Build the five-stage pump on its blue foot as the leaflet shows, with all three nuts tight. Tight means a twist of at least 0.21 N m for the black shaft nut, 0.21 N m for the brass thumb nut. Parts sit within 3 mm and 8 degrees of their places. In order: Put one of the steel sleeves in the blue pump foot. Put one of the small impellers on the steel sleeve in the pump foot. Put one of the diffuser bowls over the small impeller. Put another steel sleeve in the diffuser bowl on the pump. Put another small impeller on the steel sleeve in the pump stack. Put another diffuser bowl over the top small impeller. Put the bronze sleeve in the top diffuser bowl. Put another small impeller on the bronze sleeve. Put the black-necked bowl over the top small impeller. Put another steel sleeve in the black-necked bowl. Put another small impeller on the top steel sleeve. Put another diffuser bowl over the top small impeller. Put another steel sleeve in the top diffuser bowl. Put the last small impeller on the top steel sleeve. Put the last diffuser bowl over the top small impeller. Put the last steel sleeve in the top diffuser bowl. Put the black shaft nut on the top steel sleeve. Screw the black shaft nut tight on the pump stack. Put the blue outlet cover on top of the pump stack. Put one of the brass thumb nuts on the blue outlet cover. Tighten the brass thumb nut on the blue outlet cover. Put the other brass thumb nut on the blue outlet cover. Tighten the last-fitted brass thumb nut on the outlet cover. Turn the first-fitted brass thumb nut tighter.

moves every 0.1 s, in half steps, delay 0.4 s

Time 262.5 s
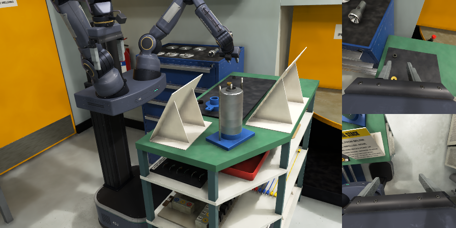C524 R445559498500600500446500416110e393496557 L587613680529568567592500460042e526516672

L510558543e526538512
L506536525
L503520512
L501506506
L499502503
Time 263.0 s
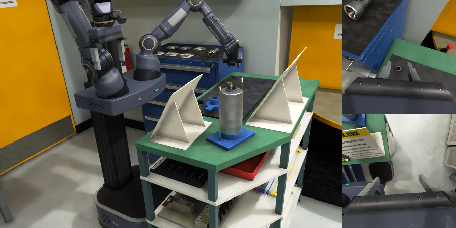C524 R445559498500600500446500416110e393496557 L592627697521568570596500471042e534526675

hold
L497498499
hold
hold
L497498499
L498498497
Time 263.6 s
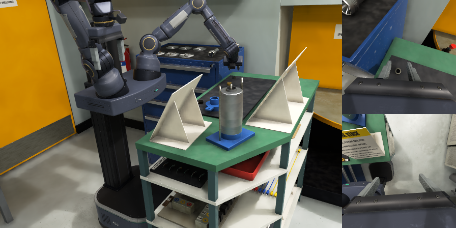C524 R445559498500600500446500416110e393496557 L592630699522568570596500470042e535528676

hold
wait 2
L497522499
L497544499
L497556499
L500546500
